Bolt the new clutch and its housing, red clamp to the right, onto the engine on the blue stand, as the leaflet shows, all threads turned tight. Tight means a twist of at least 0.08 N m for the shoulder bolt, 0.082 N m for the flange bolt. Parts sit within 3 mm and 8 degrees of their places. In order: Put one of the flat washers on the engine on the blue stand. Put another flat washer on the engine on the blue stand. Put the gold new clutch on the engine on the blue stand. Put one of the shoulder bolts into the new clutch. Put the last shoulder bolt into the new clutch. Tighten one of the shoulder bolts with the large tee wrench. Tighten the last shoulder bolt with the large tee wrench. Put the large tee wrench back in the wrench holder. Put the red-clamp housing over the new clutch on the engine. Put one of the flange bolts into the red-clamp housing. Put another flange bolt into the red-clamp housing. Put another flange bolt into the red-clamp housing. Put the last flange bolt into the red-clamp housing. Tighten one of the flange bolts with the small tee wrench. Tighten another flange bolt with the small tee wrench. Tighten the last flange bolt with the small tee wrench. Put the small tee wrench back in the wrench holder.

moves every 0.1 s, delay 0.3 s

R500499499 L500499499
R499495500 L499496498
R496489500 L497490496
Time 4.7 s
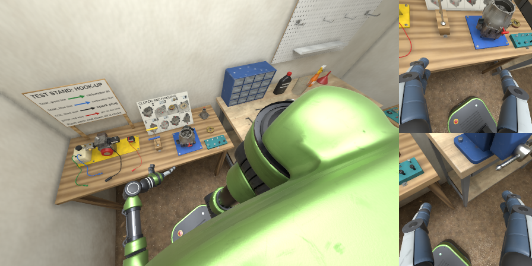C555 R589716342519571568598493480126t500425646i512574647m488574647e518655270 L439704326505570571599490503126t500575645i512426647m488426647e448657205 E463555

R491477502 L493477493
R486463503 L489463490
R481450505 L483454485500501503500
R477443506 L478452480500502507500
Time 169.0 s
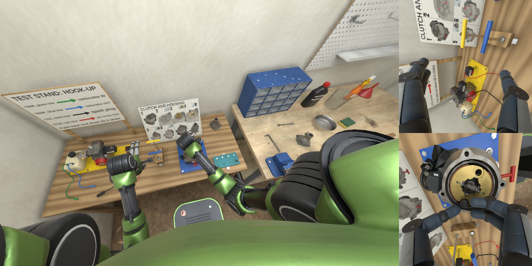C558 R479698347499600500512500401016t500483629i512516631m488515630e541655267 L416671323479564573518576438126t500575645i512426647m488426647e447654216 E488558

Rt500505497i500496498m500496498
Rt500501500i500499500m500499500
Rt500505497i500496498m500496498
Rt500501502i500499501m500499501
Rt500502499i500498499m500498499
Rt500498502i500501501m500501501
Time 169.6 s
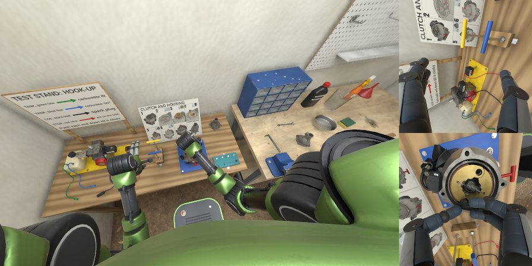C558 R479699347499600500512500401009t500487628i512513630m488512629e540655267 L416671323479564573518576438126t500575645i512426647m488426647e447654216 E488558

Rt500499501i500500501
Rm500501501
Rm500500501
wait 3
R501499500
R501499501
R500499502
hold
R500500501
hold
hold
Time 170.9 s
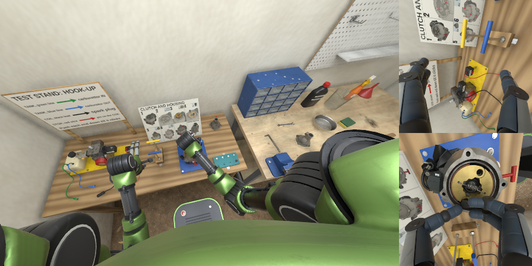C558 R479698347499600500512500401010t500486629i512513631m488512631e540655268 L416671323479564573518576438126t500575645i512426647m488426647e447654216 E488558

hold
R501499500
hold
R500499501
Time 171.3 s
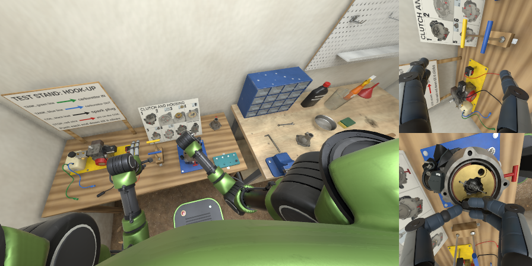C558 R479699348499600500512500401010t500486629i512513631m488512631e540655268 L416671323479564574518576438126t500575645i512426647m488426647e447654216 E488558

hold
hold
hold
hold
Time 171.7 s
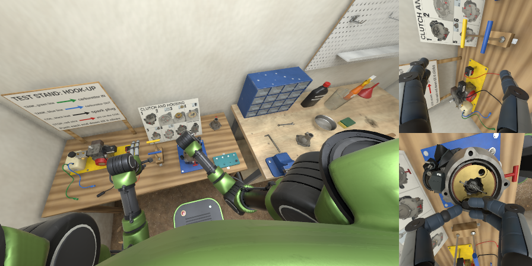C558 R478699348499600500512500401010t500486629i512513631m488512631e540655268 L416671323479564573518576438126t500575645i512426647m488426647e447654216 E488558

hold
Ri500499499
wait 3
R501499498
R501499497
R501500496
R501500496
hold
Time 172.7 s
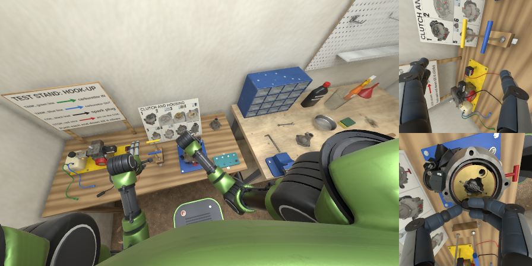C558 R478698348499600500512500401010t500486629i512512630m488512631e540655268 L416671323479564573518576438126t500575645i512426647m488426647e447654216 E488558

R501499497
hold
hold
hold
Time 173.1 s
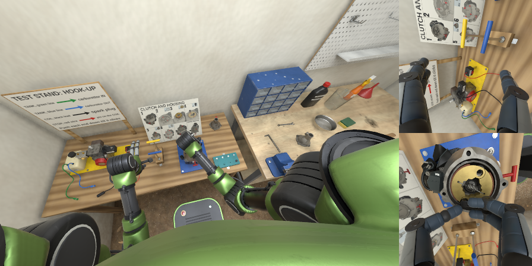C558 R479699347499600500512500401009t500486629i512512630m488512631e540655267 L416671323479564573518576438126t500575645i512426647m488426647e447654216 E488558

hold
hold
R501500498
R501500497
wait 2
R501499498
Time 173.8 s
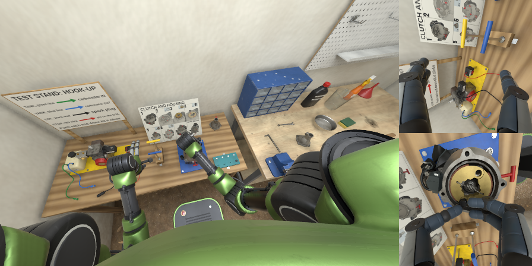C558 R479699347499600500512500401009t500486629i512512630m488512631e540655267 L416671323479564573518576438126t500575645i512426647m488426647e447654216 E488558

hold
hold
hold
Rt500497500i500503500m500503500
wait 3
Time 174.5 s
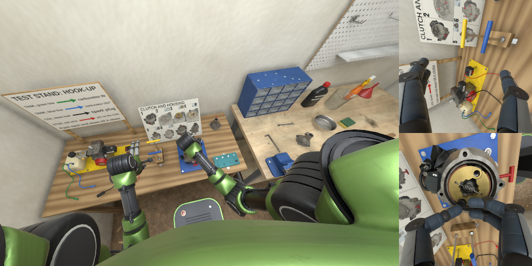C558 R479699346499600500512500401010t500486629i512512630m488513631e541655267 L416671323479564573518576438126t500575645i512426647m488426647e447654216 E488558

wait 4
R500497499
R500494499
R500488499
R501483499
R501482499
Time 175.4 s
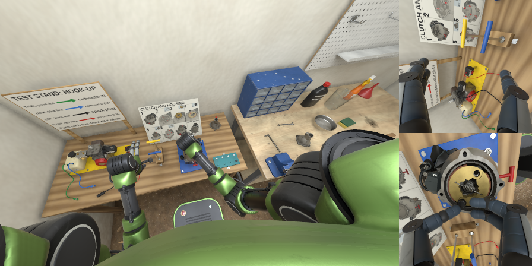C558 R479698346499600500511500401015t500483630i512515630m488515631e541655267 L416671323479564573518576438126t500575645i512426647m488426647e447654216 E488558

R501485499
R500491499
R500495500
hold
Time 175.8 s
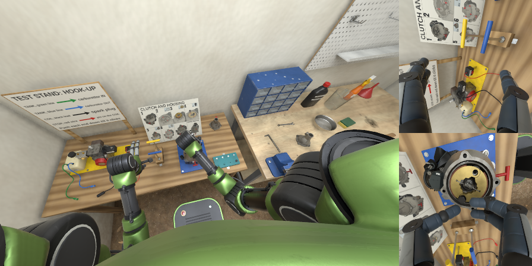C558 R479693346499600501512501401015t500483630i512515630m488515631e540655267 L416671323479564574518576438126t500575645i512426647m488426647e447654216 E488558

hold
hold
R500501501499509500500
R499504502499516500500
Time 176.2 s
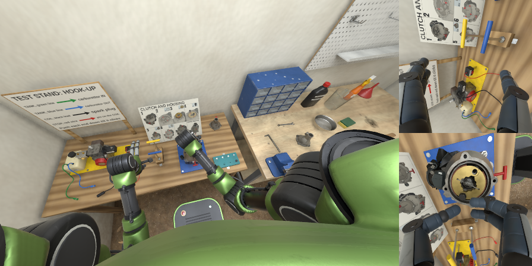C558 R479692346499600500512500401015t500483630i512515630m488515631e540655268 L416671323479564573518576438126t500575645i512426647m488426647e447654216 E488558

R499510503500517500500
R500515501
R500515500500505500500
R501513499
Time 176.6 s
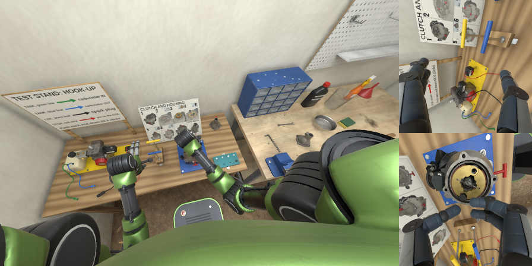C558 R478692347499600500504500400015t500483630i512515630m488515631e539655269 L416671323479564574518576438126t500575645i512426647m488426647e447654216 E488558

R501509499
R501506499
hold
hold
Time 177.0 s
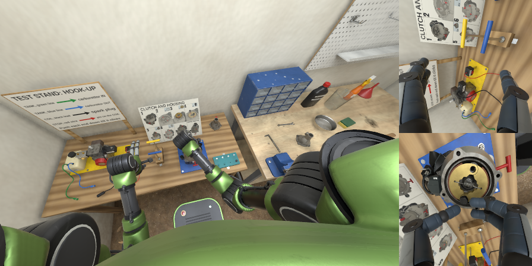C558 R478697347499600500494500400015t500483630i512515630m488515631e538655269 L416671323479564573518576438126t500575645i512426647m488426647e447654216 E488558

hold
Rt500503500i500498500m500497500
Rt500503499m500498499
Rt500503500m500498500
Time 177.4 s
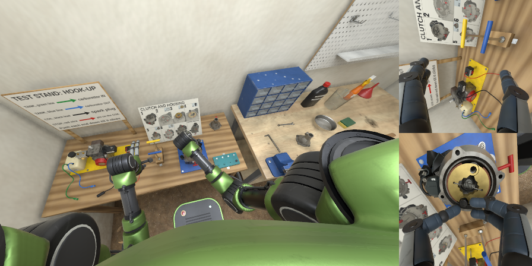C558 R478699347499600500494500400015t500483630i512515630m488515631e538655269 L416671323479564573518576438126t500575645i512426647m488426647e447654216 E488558

Rt500503498i500498499m500497499
Rt500499500i500500501m500500501
Rt500500501i500499500m500499500
hold
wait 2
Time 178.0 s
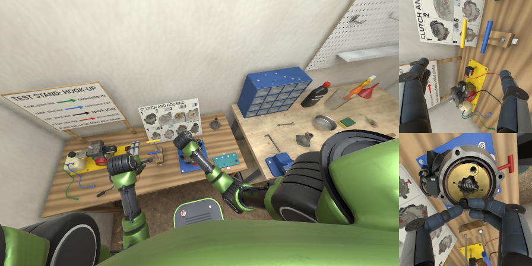C558 R478699347499600500494500400010t500486629i512513630m488512631e538655269 L416671323479564573518576438126t500575645i512426647m488426647e447654216 E488558

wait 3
R500499498
R500499497
R501499496
R501500496
hold
R500500497
hold
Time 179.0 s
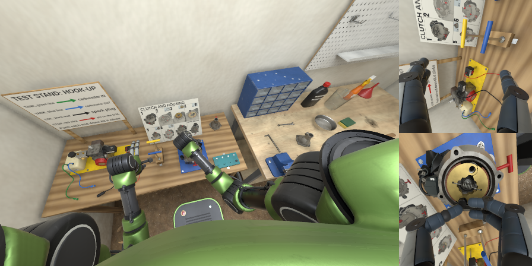C558 R478698346499600500494500400009t500486630i512512630m488512631e539655269 L416671323479564573518576438126t500575645i512426647m488426647e447654216 E488558

hold
hold
hold
Rt500500499
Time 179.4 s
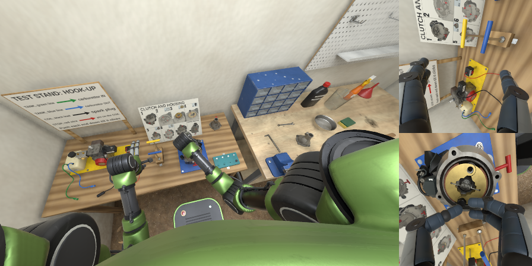C558 R478698346499600500494500400009t500486630i512512630m488512631e539655268 L416671323479564574518576438126t500575645i512426647m488426647e447654216 E488558

hold
R501500498
R501499497
R501499496t500500501
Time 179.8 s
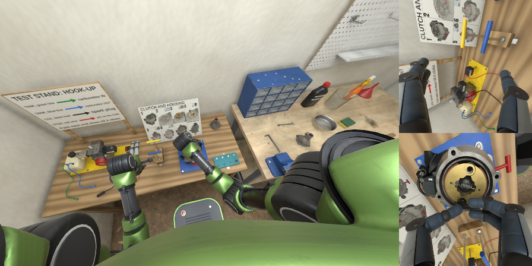C558 R478699346499600500494500400009t500487629i512512630m488512631e539655268 L416671323479564573518576438126t500575645i512426647m488426647e447654216 E488558

R500499496
hold
R500499497
hold
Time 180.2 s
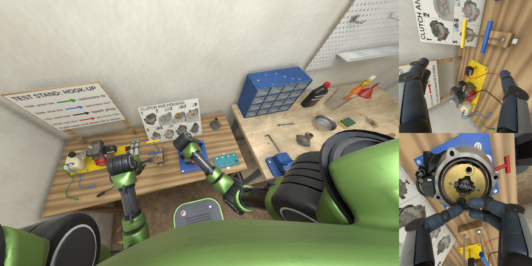C558 R478699345499600500494500400009t500487629i512512630m488512631e539655268 L416671323479564573518576438126t500575645i512426647m488426647e447654216 E488558

hold
hold
Rt500497500i500503500m500503500
hold
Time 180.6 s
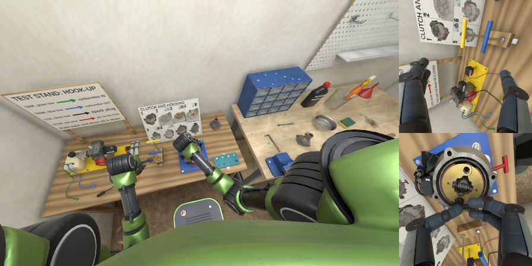C558 R478698344499600500494500400009t500487630i512512630m488512631e539655268 L416671323479564573518576438126t500575645i512426647m488426647e447654216 E488558

Rm500503500
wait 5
R501497499
R501494499
R501488499
R501484499
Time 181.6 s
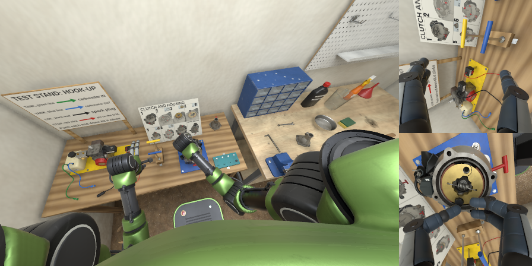C558 R478698344499600500494500400015t500484630i512515630m488515631e539655268 L416671323479564573518576438126t500575645i512426647m488426647e447654216 E488558

R500483499
R500485500
R500490499
hold
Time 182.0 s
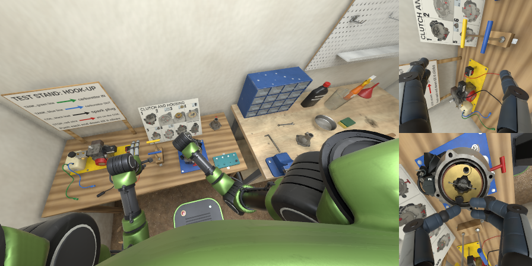C558 R478695344499600500494500400015t500484630i512515630m488515631e539655268 L416671323479564573518576438126t500575645i512426647m488426647e447654216 E488558

hold
hold
R508500499500503500500t500499500i500501500
R517500498500507500500
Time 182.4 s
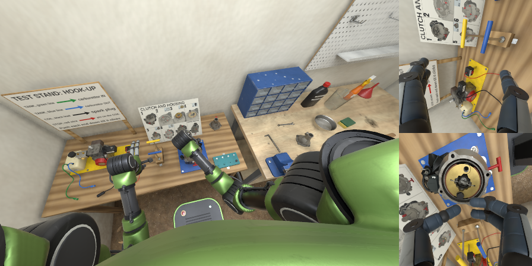C558 R478692344499600500494500400015t500484630i512515630m488515631e538655269 L416671323479564573518576438126t500575645i512426647m488426647e447654216 E488558

R533500496500513500500
R548500494500519500500
R559503494500524500500
R565507493500527500500
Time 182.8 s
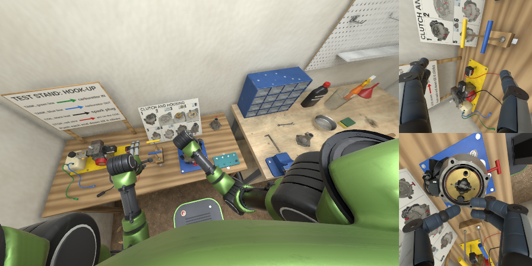C558 R481692344499600500489499401016t500483630i512516630m488515631e539655268 L416671323479564573518576438126t500575645i512426647m488426647e447654216 E488558

R566513493500528499500
R566518493500529499500
R566521493500529499500
R566523493500529499500
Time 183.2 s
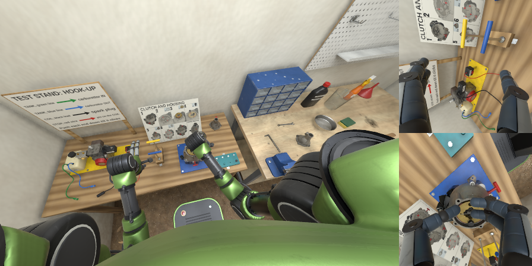C558 R500693342498600500462499407016t500483630i512516630m488515631e546656261 L416671323479564574518576438126t500575645i512426647m488426647e447654216 E488558

R565524492500528499500
R565524492500528499500
R565524492500529499500
R565524493500529499500
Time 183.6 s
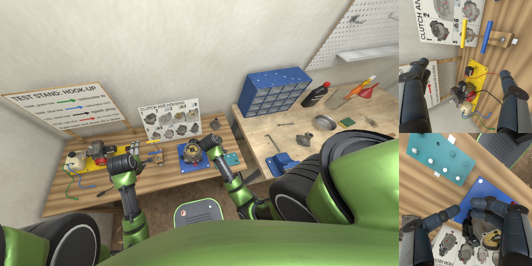C558 R526701340498600500431499428016t500483630i512516630m488515631e553656251 L416671323479564573518576438126t500575645i512426647m488426647e447654216 E488558

R565524493500529499500
R563523493500528499500
R553520494500523499500
R540515495500518499500
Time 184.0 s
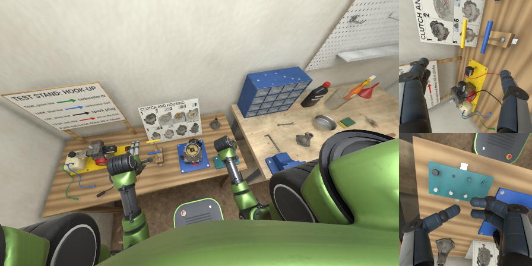C558 R547710338498600500411498455016t500483630i512516630m488515631e552655246 L416671323479564574518576438126t500575645i512426647m488426647e447654216 E488558

R524509497
hold
hold
hold
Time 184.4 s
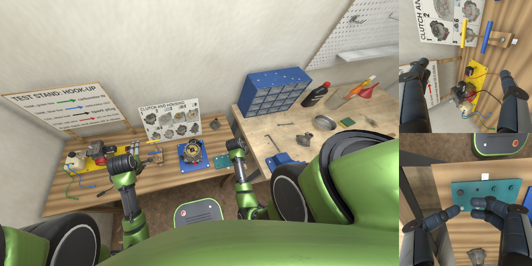C558 R562715336498600500403498476016t500483630i512516630m488515631e550655246 L416671323479564574518576438126t500575645i512426647m488426647e447654216 E488558

R500499499500500499500
hold
hold
R500504500
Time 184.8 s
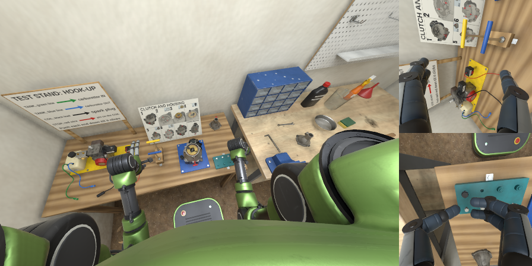C558 R564716336499600500402499478016t500483630i512516630m488515631e550655246 L416671323479564573518576438126t500575645i512426647m488426647e447654216 E488558

R499510500
R499518501501501500500
R499524501
R499523501
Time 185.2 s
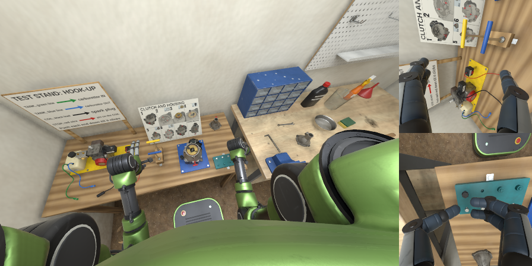C558 R564716336500600500402500478016t500483630i512516630m488515631e550655246 L416671323479564573518576438126t500575645i512426647m488426647e447654216 E488558

R499519500
R499513500
R500508500
R500504500
